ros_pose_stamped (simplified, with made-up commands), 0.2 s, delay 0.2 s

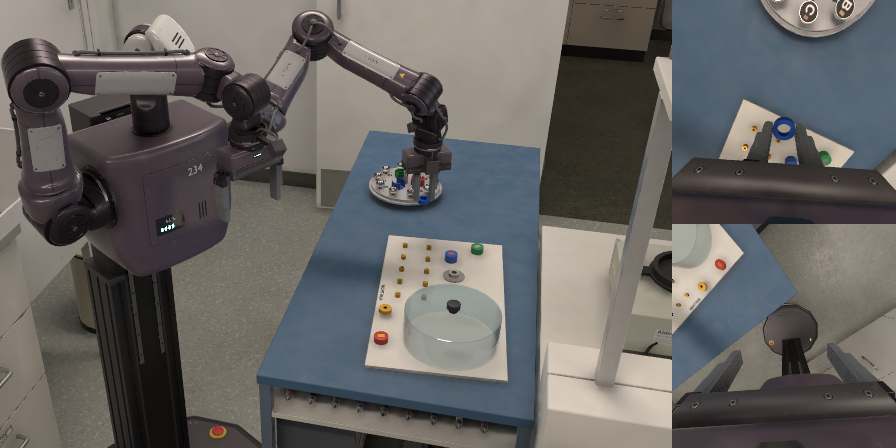R 305 37 1217, 0 0 -100, 0 -100 0, 110. L 258 615 997, 0 0 -100, 52 85 0, 29. Base. Camera 1333 -785 1952, -60 61 -51, 71 71 1
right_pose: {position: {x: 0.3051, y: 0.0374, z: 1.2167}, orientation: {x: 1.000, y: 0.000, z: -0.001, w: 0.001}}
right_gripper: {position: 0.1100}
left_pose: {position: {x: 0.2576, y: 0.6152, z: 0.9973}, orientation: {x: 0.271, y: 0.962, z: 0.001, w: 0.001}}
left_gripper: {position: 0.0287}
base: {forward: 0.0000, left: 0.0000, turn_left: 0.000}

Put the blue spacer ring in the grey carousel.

right_pose: {position: {x: 0.3052, y: 0.0372, z: 1.2166}, orientation: {x: 1.000, y: 0.000, z: -0.001, w: 0.001}}
left_pose: {position: {x: 0.1717, y: 0.6697, z: 1.0021}, orientation: {x: 0.271, y: 0.962, z: 0.001, w: 0.001}}
left_gripper: {position: 0.0002}
base: {forward: -0.0001, left: 0.0000, turn_left: 0.000}
